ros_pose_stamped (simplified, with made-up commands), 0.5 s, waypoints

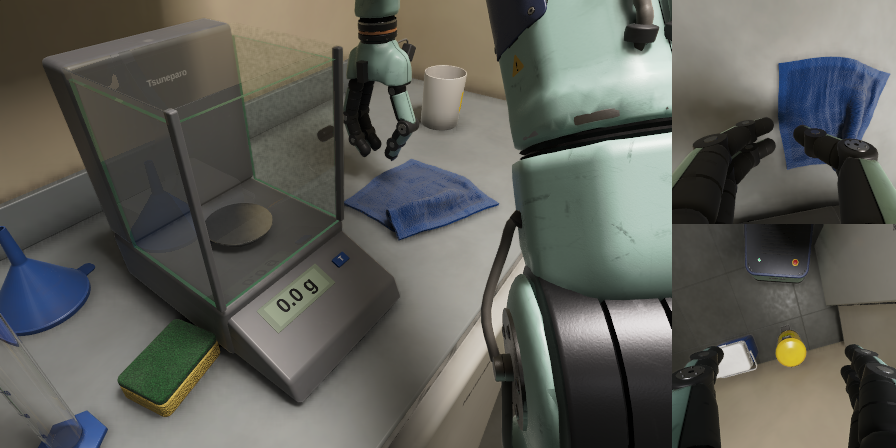R 571 75 177, 0 0 -100, 0 100 0, 152, tips 0 -92 177, 15 90 178, -15 90 178. L 273 751 76, 2 -8 -100, 28 -96 8, 24, tips 0 24 177, 15 -23 178, -15 -23 178. Camera -151 184 444, 40 68 -61, 86 -51 -2
right_pose: {position: {x: 0.5710, y: 0.0752, z: 0.1768}, orientation: {x: 0.000, y: -1.000, z: 0.000, w: 0.000}}
right_gripper: {position: 0.1523}
right_thumb: {thumb_x: 0.0000, thumb_y: -0.0918, thumb_z: 0.1767}
right_index: {index_x: 0.0152, index_y: 0.0901, index_z: 0.1782}
right_middle: {middle_x: -0.0152, middle_y: 0.0901, middle_z: 0.1782}
left_pose: {position: {x: 0.2734, y: 0.7510, z: 0.0760}, orientation: {x: 0.989, y: 0.140, z: 0.007, w: 0.041}}
left_gripper: {position: 0.0241}
left_thumb: {thumb_x: 0.0000, thumb_y: 0.0239, thumb_z: 0.1770}
left_index: {index_x: 0.0152, index_y: -0.0226, index_z: 0.1781}
left_middle: {middle_x: -0.0152, middle_y: -0.0226, middle_z: 0.1781}

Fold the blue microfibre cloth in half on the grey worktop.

right_pose: {position: {x: 0.5709, y: 0.0750, z: 0.1769}, orientation: {x: 0.000, y: -1.000, z: 0.000, w: 0.000}}
left_pose: {position: {x: 0.2715, y: 0.7451, z: 0.0242}, orientation: {x: 0.989, y: 0.145, z: 0.007, w: 0.033}}
left_gripper: {position: 0.0250}
left_thumb: {thumb_x: 0.0000, thumb_y: 0.0244, thumb_z: 0.1771}
left_index: {index_x: 0.0152, index_y: -0.0231, index_z: 0.1786}
left_middle: {middle_x: -0.0152, middle_y: -0.0231, middle_z: 0.1786}
